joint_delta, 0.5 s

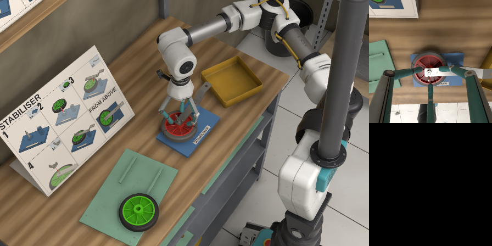R joints 105 36 -93 101 -85 90 9, 514 -73 889, 1 0 -100, -57 -82 0, 52, tips 0 -32 200, 29 16 200, -28 16 200. Torso joints 251. Camera -55 761 2287, 32 -48 -82, -83 -55 0

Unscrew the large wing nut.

R502552505576501502539499i500500500m500500500
